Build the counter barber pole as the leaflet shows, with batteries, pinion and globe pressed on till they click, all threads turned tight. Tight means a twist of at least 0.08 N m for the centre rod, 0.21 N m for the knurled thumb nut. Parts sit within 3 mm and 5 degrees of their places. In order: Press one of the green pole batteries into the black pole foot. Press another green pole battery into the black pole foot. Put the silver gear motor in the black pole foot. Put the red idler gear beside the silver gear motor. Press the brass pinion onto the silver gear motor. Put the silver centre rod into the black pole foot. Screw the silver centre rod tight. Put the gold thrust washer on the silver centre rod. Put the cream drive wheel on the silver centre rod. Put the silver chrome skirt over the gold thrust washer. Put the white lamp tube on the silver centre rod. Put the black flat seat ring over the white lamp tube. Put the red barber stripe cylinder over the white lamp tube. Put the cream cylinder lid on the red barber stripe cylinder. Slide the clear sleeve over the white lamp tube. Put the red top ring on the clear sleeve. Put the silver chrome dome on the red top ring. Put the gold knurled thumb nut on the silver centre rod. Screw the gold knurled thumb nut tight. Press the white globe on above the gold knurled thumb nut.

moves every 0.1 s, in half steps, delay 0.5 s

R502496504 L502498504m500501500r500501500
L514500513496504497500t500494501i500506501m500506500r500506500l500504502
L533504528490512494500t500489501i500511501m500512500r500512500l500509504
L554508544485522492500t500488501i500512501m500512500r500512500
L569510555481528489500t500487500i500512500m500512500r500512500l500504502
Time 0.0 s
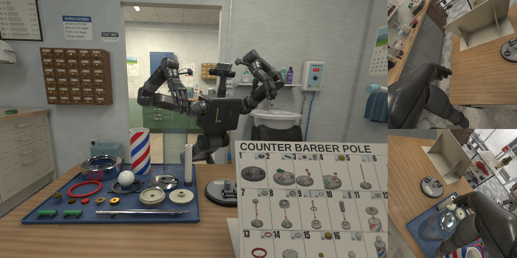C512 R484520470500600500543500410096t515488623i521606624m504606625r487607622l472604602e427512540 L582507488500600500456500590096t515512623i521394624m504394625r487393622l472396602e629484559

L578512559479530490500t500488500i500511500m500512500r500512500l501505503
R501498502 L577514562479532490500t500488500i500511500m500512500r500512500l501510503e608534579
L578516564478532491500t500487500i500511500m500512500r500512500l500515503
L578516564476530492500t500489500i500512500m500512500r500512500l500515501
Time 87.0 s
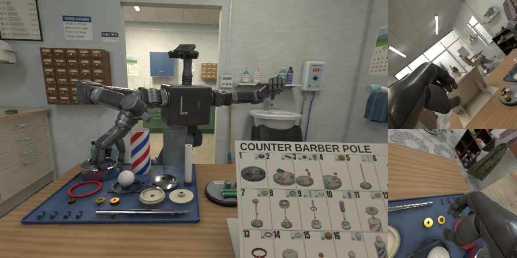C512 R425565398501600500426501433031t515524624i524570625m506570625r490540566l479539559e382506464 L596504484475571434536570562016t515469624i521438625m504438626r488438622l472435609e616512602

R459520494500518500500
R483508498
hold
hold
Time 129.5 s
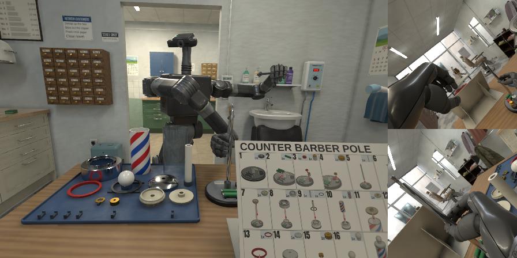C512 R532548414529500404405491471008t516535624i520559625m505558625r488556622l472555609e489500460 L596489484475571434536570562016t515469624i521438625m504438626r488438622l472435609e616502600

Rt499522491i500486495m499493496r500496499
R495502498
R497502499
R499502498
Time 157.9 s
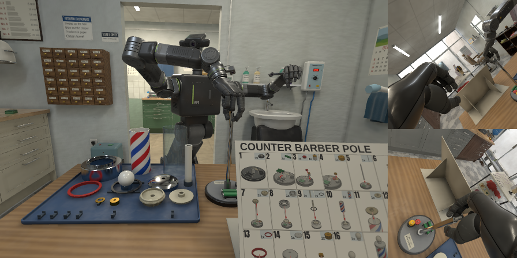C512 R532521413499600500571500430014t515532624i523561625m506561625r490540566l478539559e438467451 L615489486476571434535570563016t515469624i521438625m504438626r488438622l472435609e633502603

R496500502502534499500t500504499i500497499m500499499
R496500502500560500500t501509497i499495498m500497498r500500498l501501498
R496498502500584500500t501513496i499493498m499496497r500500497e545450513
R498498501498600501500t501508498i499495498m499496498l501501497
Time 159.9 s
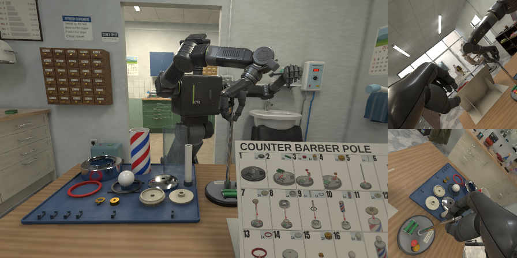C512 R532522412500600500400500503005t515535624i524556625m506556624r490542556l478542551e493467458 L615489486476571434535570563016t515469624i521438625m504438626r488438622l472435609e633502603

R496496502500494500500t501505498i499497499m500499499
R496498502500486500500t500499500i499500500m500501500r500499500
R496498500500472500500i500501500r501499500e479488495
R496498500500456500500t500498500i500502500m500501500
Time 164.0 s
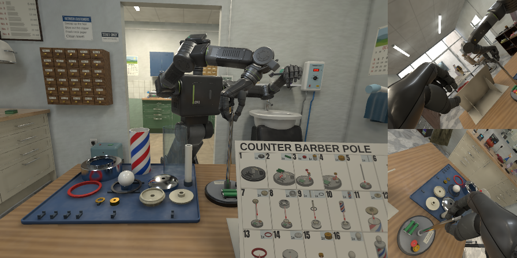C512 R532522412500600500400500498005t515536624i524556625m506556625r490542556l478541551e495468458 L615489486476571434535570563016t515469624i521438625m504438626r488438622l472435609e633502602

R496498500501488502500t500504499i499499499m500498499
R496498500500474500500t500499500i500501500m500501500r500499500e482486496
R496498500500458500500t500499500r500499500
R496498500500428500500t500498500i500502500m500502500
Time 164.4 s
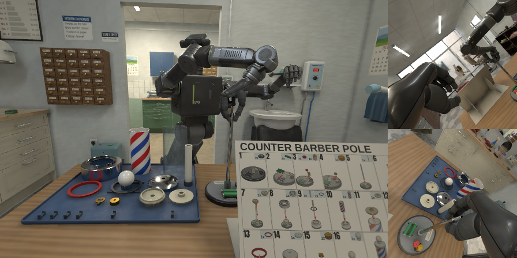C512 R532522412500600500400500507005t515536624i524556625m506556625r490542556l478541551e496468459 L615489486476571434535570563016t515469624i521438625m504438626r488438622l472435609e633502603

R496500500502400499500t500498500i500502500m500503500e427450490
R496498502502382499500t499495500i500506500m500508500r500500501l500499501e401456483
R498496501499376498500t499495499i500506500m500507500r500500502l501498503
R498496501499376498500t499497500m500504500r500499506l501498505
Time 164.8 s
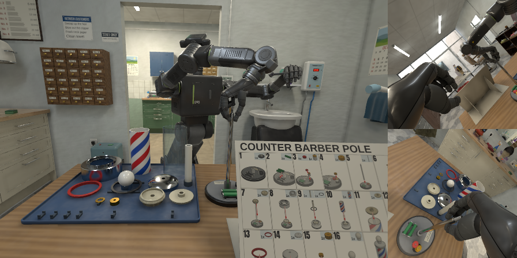C512 R532522412500600500400500496008t516534625i524557625m506556625r490542556l478541551e493466458 L615489486476571434535570563016t515469624i521438625m504438626r488438622l472435609e633503602

R499498503500376500500t499500500r500499505
R497498504500376500500t500501500
R497498504502378499500r500500502l500500502
R496498502501380497500r500500502e388530488
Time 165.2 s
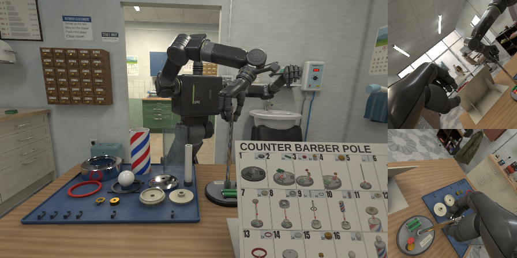C512 R531522412499600501423500436016t516530625i524561625m506562625r490541557l478541551e476457456 L615489486476571434535570563016t515469624i521438625m504438626r488438622l472435609e633503602

R497500499501382497500t500503500i500498500m500497500r500500504l500500503
R496500497499396498500t500505500i500496500m500495500
R496500497499414498500i500496500m500495500
R496500497502442499500t500505500i500495500m500495500
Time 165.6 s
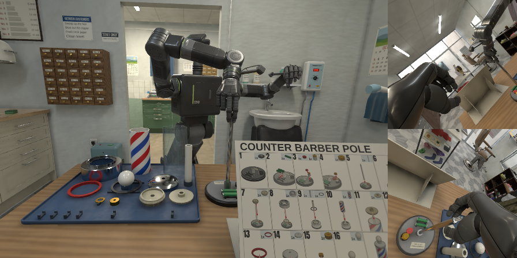C512 R532522413499600500504500400020t515529624i524564625m506564625r490540562l479539556e454457453 L615489486476571434535570563016t515469624i521438625m504438626r488438622l472435609e633503602

R497500499502464499500t500504500i500495500m500495500
R498498501502486499500t499500500i500495500m500494500
R498498501500502500500t500499500i499495500m500499500
R498500501500520500500t500504499i499499500m500498499
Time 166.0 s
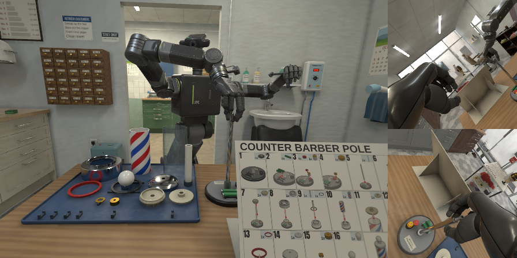C512 R532522413499600499567500426012t515533624i524561625m506560625r490540566l478539559e439465451 L614489486476571434535570563016t515469624i521438625m504438626r488438622l472435609e633503602

R498500501500536500500t501511497i499498498m500496497r500500498l501500499e517474507
R496500502500564500500t501515496i499496498m499494497r500500497l501500497
R496498502500590500500t501512496i499497498
R498498501500608500500i499496499r500500497l501500497
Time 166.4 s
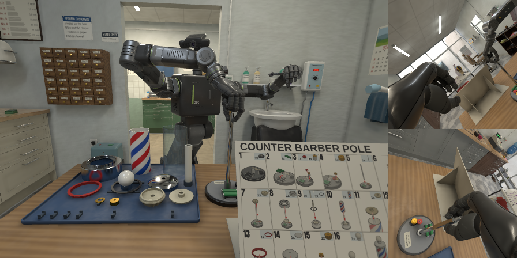C512 R532522412500600500577500436008t515533625i524556626m507556626r490540566l478539559e437468451 L615489486476571434535570563016t515469624i521438625m504438626r488438622l472435609e633503602

R499498498500616500500t501509497r500500497l501501497e600454516
R499498498500620500500t501510497i499494498
R497498499498620501500t502512496m500494497r500500497l500500498
R497498499498622501500t502514496i499494498m500493497l500500498
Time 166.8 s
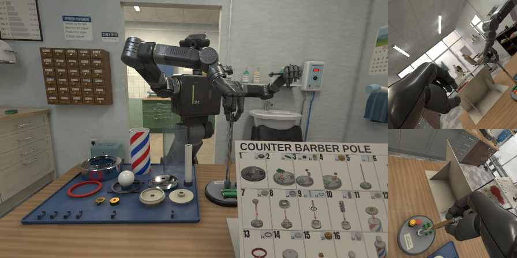C512 R532522413500600500556500417006t515536624i524557625m506557626r490540564l479539557e443462452 L614489486476571434535570563016t515469624i521438625m504438626r488438622l472435609e633503602

R497498499500622500500r500501497l500500498
R497498499500620500500l500501498
R496498500500620500500t502514495r500501498
R496498500500608500500i498495498r500501498l500501499
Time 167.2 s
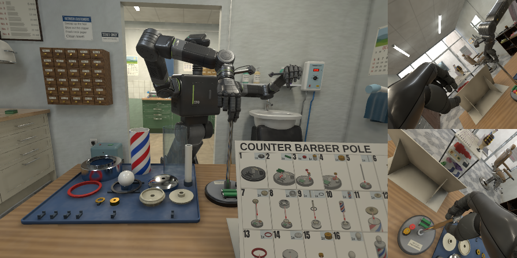C512 R532522413500600500485500401005t515536624i524556625m506556625r490540561l479540554e462455455 L615489486476571434535570563016t515469624i521438625m504438626r488438622l472435609e633503602

R496498500502592499500
R496498500502580499500e568540514
R496498502502562499500r499501499l500501500e561524523
R496496502500534500500
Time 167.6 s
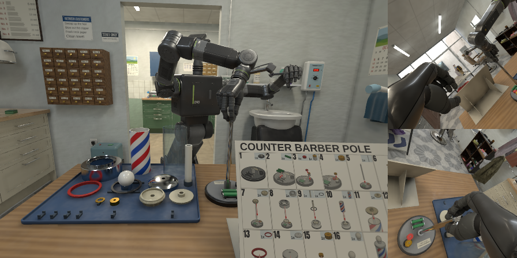C512 R532522412500600499414500449005t515536625i524556625m506556625r490541558l479540552e482460456 L615489486476571434535570563016t515469624i521438625m504438626r488438622l472435609e633503602

hold
Rt501510497i499496499m500496498r500501500
hold
Rt501508498i499497499m500497498
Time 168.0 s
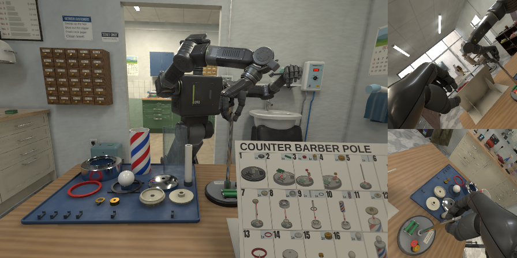C512 R532522412500600500400500497005t515536624i523556625m506555625r490542556l478541551e495468458 L615489486476571434535570563016t515469624i521438625m504438626r488438622l472435609e633502603

R496498502500496500500t500503499i500499499m500498499
R496500502500488500500t500500499i500500499m499500500r500499500
R496498502499476498500t500499500i500501500m500501500e478486493
R496498502499460498500t500499500i500502500m500502500
R496498500499430498500t500498500i500503500m500503500
R496500500500402500500t500496500i500505500m500507500r500500501l500500501e427452490
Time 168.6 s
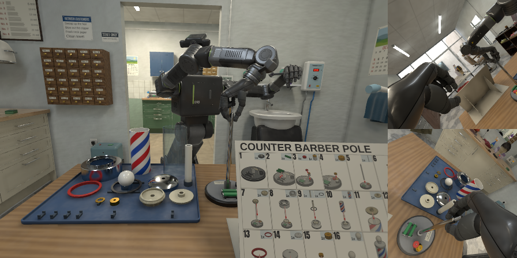C512 R532522412500600500400500506006t515535625i523556625m506556625r490543556l478542551e496468459 L615489486476571434535570563016t515469624i521438625m504438626r488438622l472435609e633502603

R496498502500382500500t500495500i500505500m500507500r500499502l501498503
R498496501500378500500t500497500r500499506l500499503
R498496501500376500500t500499500r500499504l501498505
R498498501502376499500l500499503
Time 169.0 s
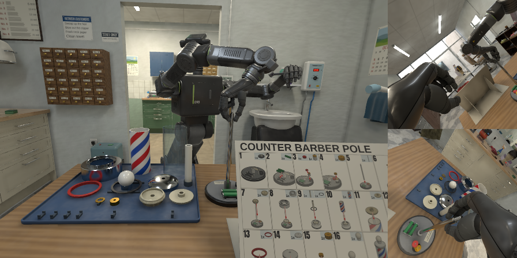C512 R532522412500600500402500481011t515533625i524559625m506558625r490542556l478542551e490463458 L615489486476571434535570563016t515469624i521438625m504438626r488438622l472435609e633502603

R496498502502376499500r500500502
R496498502501378497500l500500502
R496498502499380498500r500500502
R498500501499382498500t500502500m500498500r500499503l501500503
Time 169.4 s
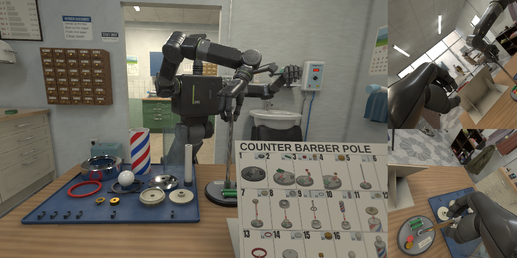C512 R532522412500600500444500417020t515529624i524563625m506565625r490541561l478540555e472455456 L615489486476571434535570563016t515469624i521438625m504438626r488438622l472435609e633503602

R497500499500394500500t500506500i500496501m500495500
R496500497502410499500e445544490
R496500497501438497500t500505500i500495500m501495500r500500501
R496500497501462497500t500505500i500493500m501495500
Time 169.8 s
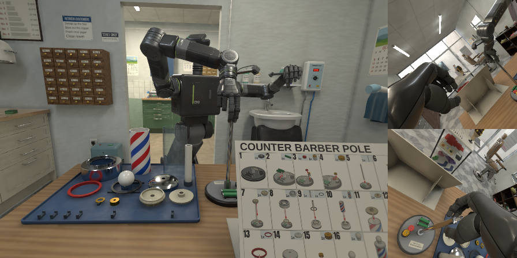C512 R532522413499600501521501402020t515529624i524564625m506565626r490541563l478539558e450458453 L615489486476571434535570563016t515469624i521438625m504438626r488438622l472435609e633503602

Rt500500499i500493500m500495500
R497498499500500500500i500493500m500499500
R498500501500518500500t500506498i499497498m499497498
R498500501500536500500t501513497i499497497m500496497r500501498l500500498
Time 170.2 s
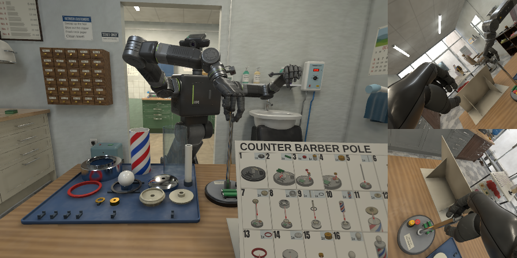C512 R532522413499600500570501429012t515534625i524560626m506560626r490540566l479539560e438466451 L615489486476571434535570563016t515469624i521438625m504438626r488438622l472435609e633503602

R496500502500562500500m500495498r500500497
R496498500500586500500i499496498l501500497e554450513
R498498501500606500500r500500497
R499498498500616500500i498494498m499494497r500500497l501501497
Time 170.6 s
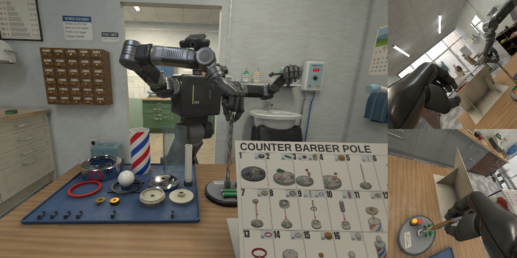C512 R532522412500600500575500434008t515533624i524555627m506557626r490540566l479539560e438467451 L615489486476571434535570563016t515469624i521438625m504438626r488438622l472435609e633503602

R499498498500620500500r500500497
R499498498500622500500t502511497i498493498m499493497r500500497l500500498e619480517
R497498499500622500500t502513496r500500497l500500498
R497498499500620500500t502514495l500500498e613520509
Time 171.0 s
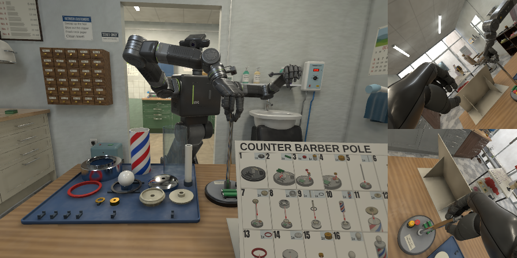C512 R531522413500600500535500406006t515537624i525556625m507558626r490540563l479539557e446459453 L614489486476571434535570563016t515469624i521438625m504438626r488438622l472435609e633502603

R496498500501620502500r500501498l500501498e604544501
R496498500501620502500l500501498
R496498500500612500500i498493497
R496498502500594500500r499501499l500501499
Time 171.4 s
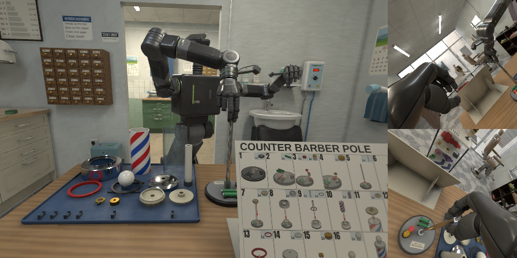C512 R532522413500600500467500405005t515536624i524556625m506557625r490540560l479540554e467455456 L615489486476571434535570563016t515469624i521438625m504438626r488438622l472435609e633503602

R495500503502582499500e569538516
R495498503502564499500e562520524
R496496502500536500500r500501499
hold
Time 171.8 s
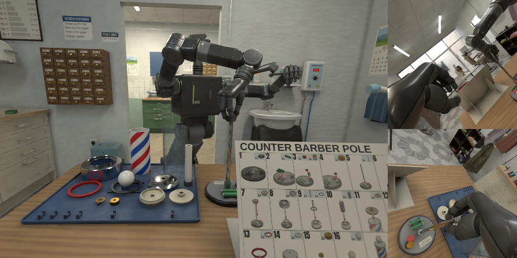C512 R532522412500600500410500456005t515536624i524556626m506556625r490541557l479541552e485463456 L615489486476571434535570563016t515469624i521438625m504438626r488438622l472435609e633503602

hold
hold
R496498502500494500500t502511497i499494498m500495498r500501500
R496498502500488500500t501504499i500498499m500498499
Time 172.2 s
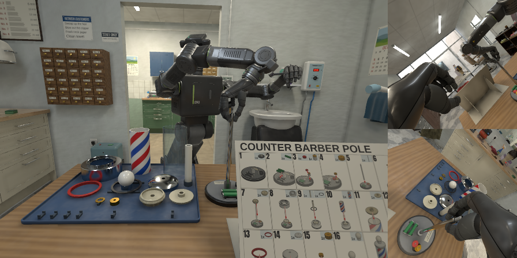C512 R532522412500600500400500505005t515536624i524555625m506556625r490542557l478542551e496468459 L615489486476571434535570563016t515469624i521438625m504438626r488438622l472435609e633502603

R496498502500474500500t500499500i500501500m500501500r500499500e479488495
R496498500499458498500t500499500r500499500
R496498500499426498500t499498500i499502500m500502500
R496498500502400499500t499498500i500502500m500503500e423450490
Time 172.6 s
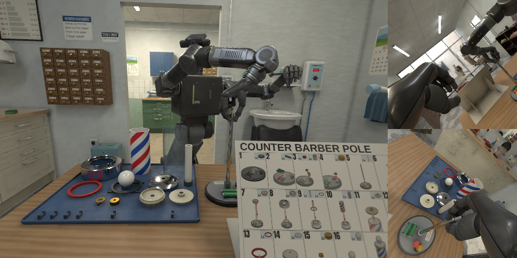C512 R532522412500600500400500507005t515536624i524556625m506556625r490542556l478542551e496468459 L615489486476571434535570563016t515469624i521438625m504438626r488438622l472435609e633502603

R496498502502382499500t499496500i500506500m500506500r500500501l500500501
R498498501500376500500t500495499i500506500m500506500r500500503l501498503
R498496501499376498500t500497500r500499503l501497504
R498498501500376500500r500499507l501498505
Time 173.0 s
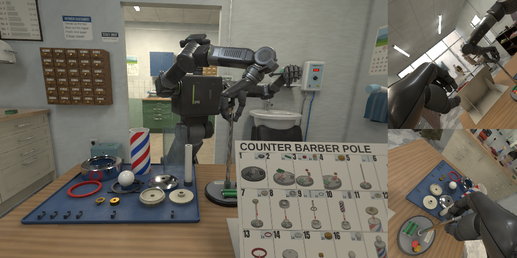C512 R532522412500600500401500487009t515534625i524557625m506557625r490542556l478542551e490463458 L615489486476571434535570563016t515469624i521438625m504438626r488438622l472435609e633502603

R496498502502376499500l500499504
R496500502500376500500l500500503
R496498502501380497500r500500502l500500502
R498498501501382497500t500504500i500498500m501498500r500500502l500500502
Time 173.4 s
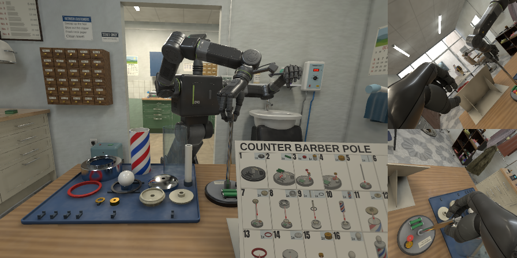C512 R532522412500600500438500422019t514529624i524563625m506563625r490542558l479541553e471456456 L615489486476571434535570563016t515469624i521438625m504438626r488438622l472435609e633503602

R497498499501396497500t500506500i500495500m501495500
R496500497499414498500t500506500i500495500m500495500
R496500497499440498500t500506500i500495500m500494500e470530493
R497500499502464499500t500506500i500495500m500494500
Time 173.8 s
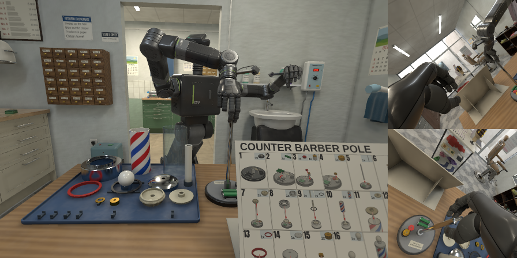C512 R532522412499600500514500401021t515529625i524564625m506564625r490541564l479539558e450458453 L615489486476571434535570563016t515469624i521438625m504438626r488438622l472435609e633503602

R497500499502486499500t500501500i500495500m500494500
R497500499502502499500t500500499m500499499
R497500499500520500500t500509497i499498499m500497498
R498500501500538500500t501515495i499497498m499495497r500500497l501501498
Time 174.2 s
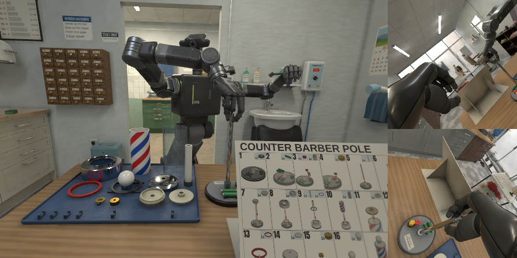C512 R532522413499600500571500429011t515534625i524559625m506560626r490541566l478539560e438467451 L615489486476571434535570563016t515469624i521438625m504438626r488438622l472435609e633503602

R498500501500564500500
R498500501500590500500t501513496i499496498r500500497l501500497
R499498498500608500500t502513496i499495498r500500497l501500498e582448514
R499498498500616500500t502514496i499494498m500494497r500500497l500500498
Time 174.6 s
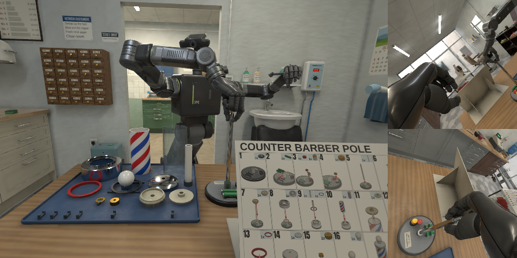C512 R532522412500600500575500434008t515534625i524556626m507557626r490541566l478539560e438467451 L615489486476571434535570563016t515469624i521438625m504438626r488438622l472435609e633503602

R499498498498620501500t502515496i499493498m500493497r500500497l500500498
R499498498499622503500t502515495r500500497l500500498
R497498499501622502500i498494498l500501498e621496516
R496498497500622500500t503515495r500501497l500501498
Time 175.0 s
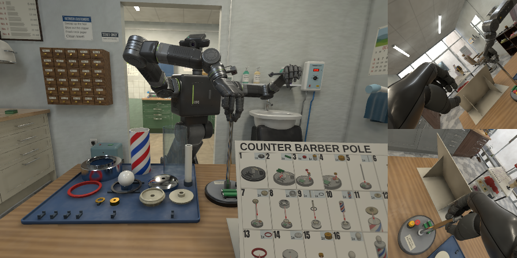C512 R532522413500600501541501409005t514536624i524557625m506557625r490541563l479539557e447460453 L614489486476571434535570563016t515469624i521438625m504438626r488438622l472435609e633503602

R497498499500622500500l500501498
R496498500501622502500
R496498500501610502500r499501499l500501498
R496498500500592500500
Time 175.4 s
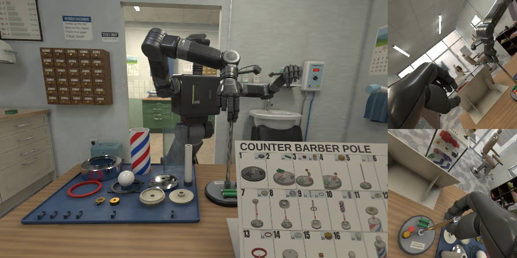C512 R532522413500600500457501410005t514536625i524556625m506557626r490541559l479540554e468456455 L615489486476571434535570563016t515469624i521438625m504438626r488438622l472435609e633503602

R494500501500580500500e565542512
R495498503502562499500r500501499e557526520
R496498502502536499500
hold
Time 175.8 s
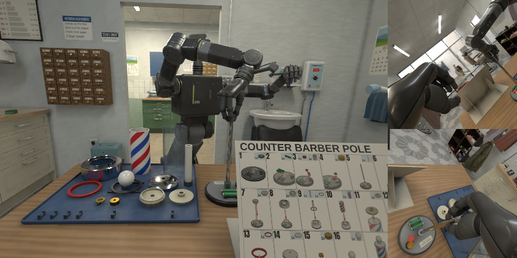C512 R532522412500600500409500458005t514536625i524556625m506557626r490541557l479541552e486463457 L615489486476571434535570563016t515469624i521438625m504438626r488438622l472435609e633503602

Rt503513496m500494497
Rt503511496i499496498m500495497
Rt502510497i499496499m500496498
R496498502500494500500t501504499i500499499m500498499
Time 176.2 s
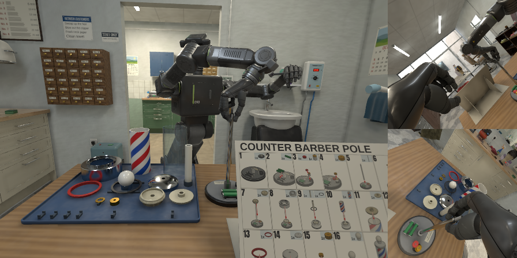C512 R532522412500600500400500506005t514536625i524556625m506556626r490543556l478542551e496468459 L615490486476571434535570563016t515469624i521438625m504438626r488438622l472435609e633503602

R496500502500488500500t499500500i500501500m500501500
R496500502500476500500t500499500i500501500m500501500e484488495
R498500501500462500500t500498500i500502500m500502500
R497498499499430498500t500498500i500502500m500503500
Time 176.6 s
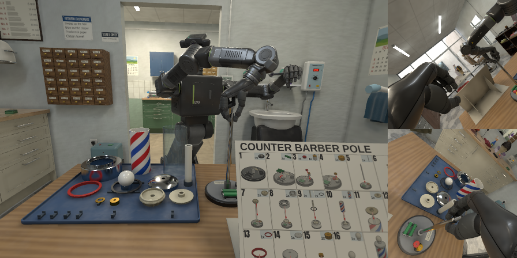C512 R532522412500600500400500507005t514536625i524556625m506556625r490543556l478542551e496468459 L615489486476571434535570563016t515469624i521438625m504438626r488438622l472435609e633503602

R496498500499402498500t500495500i500505500m500506500r500500501l500500501e425448489
R496496502500382500500i500506500m500507500r500500503l500499504e401454483
R496496502500376500500m500504500r500499504l501497504
R498496501499376498500t501499499i500502500r500498507l500499504
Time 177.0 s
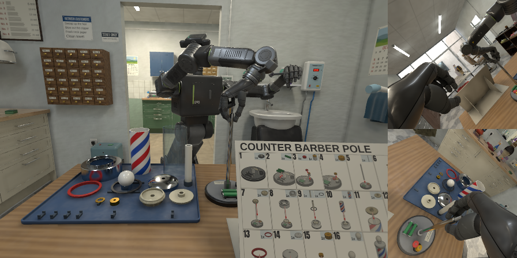C512 R532522412500600500400500493009t514534625i524558625m506558625r490543556l478542551e493466458 L615489486476571434535570563016t515469624i521438625m504438626r488438622l472435609e633502602

R498498501499378498500r500499504
R499500503500378500500r500501503l500500502
R496500502500378500500r500500502
R496500502502378499500r500500502l501500502e387530486
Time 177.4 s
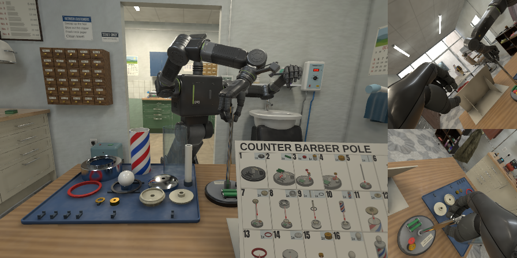C512 R532522412500600500422500438019t514529625i524563625m506564625r490543558l478541553e477457456 L615489486476571434535570563016t515469624i521438625m504438626r488438622l472435609e633502602

R496498500502382499500t500501500i500499500m500498500r500499503l501499503
R497498499501394497500t500504500i500495500m500495500r500499502
R497500499501410497500m500495500
R496500497501438497500t500504500i500495500m500495500
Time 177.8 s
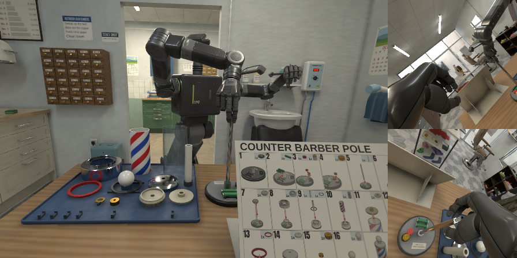C512 R532522412499600500502500400020t515529624i524564625m506565625r490542563l478540557e455457453 L615489486476571434535570563016t515469624i521438625m504438626r488438622l472435609e633503602

R496500497500462500500t500503500i500495500m500495500
Rt500503500i500495500m500495500
R498500501500500500500t500498500i500495500m500495500
R498500501502518499500t499500500i500497500m500499500
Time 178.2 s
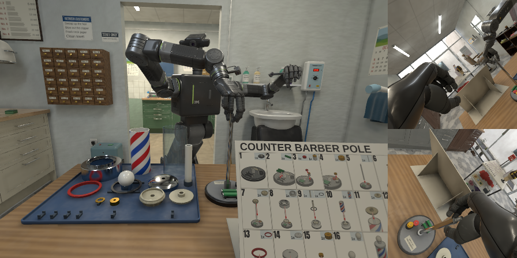C512 R532522413500600500561500421015t515531624i524562625m506561625r490540566l479539559e440465451 L615489486476571434535570563016t515469624i521438625m504438626r488438622l472435609e633502603

R498500501502536499500t500506498i499498499m500498498r500500499e515474508
R496500502500562500500t501513496i498497498m500496497r500500497l500501498
R496498502500586500500t502515495i498495497m500494496l501500497
R498498501500606500500t502513496m499493497r500500497l501500497
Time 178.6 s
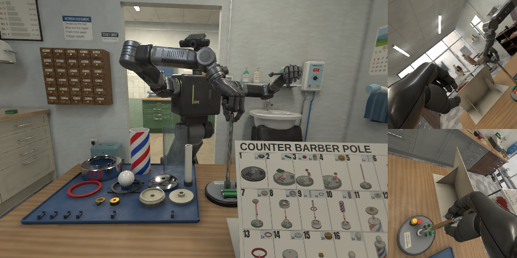C512 R532522412500600500577500437008t515533625i524556626m506556626r490540566l479539559e437468451 L615489486476571434535570563016t515469624i521438625m504438626r488438622l472435609e633502603

R500498500500616500500r500500497l501500497e598454515
R500498500498620501500r500500497
R498496501498622501500r500500497l500500498
R498496501500622500500r500500497l500500498
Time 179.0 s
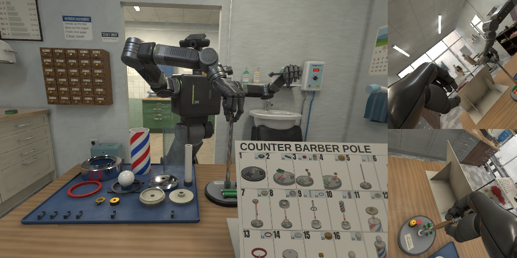C512 R532522412500600500557500418006t515535624i524555625m506556625r490540565l479539558e443462452 L615489486476571434535570563016t515469624i521438625m504438626r488438622l472435609e633503603

R497496499500622500500
R497498499501622502500r500501497l500501498e612526517
R498498501501620502500
R498496501500610500500
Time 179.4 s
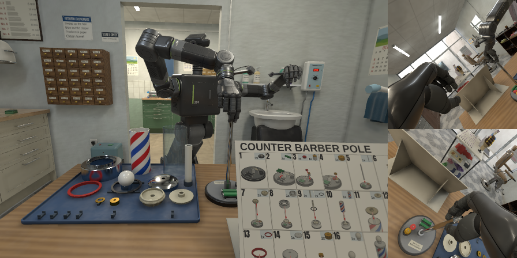C512 R532523412500600500477500403005t515535624i524555625m505555625r490540561l479539555e462455454 L615489486476571434535570563016t515469624i521438625m504438626r488438622l472435609e633502603

R496496502502594499500
R496498502502580499500t506512497r499501499l500501499e562546511
R497498504502564499500e558532517
R497498504500538500500
